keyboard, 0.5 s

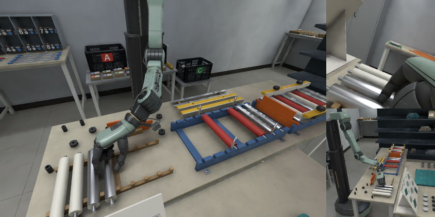R -173 450 276, -14 89 -43, -88 -31 -36, 19, tips 20 30 148, 20 83 150, 8 52 89, -13 49 80. Base. Camera 487, 1 59 81, 100 -2 0

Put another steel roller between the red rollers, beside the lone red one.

> x8 thumb 0 6 0 index 1 -6 -1
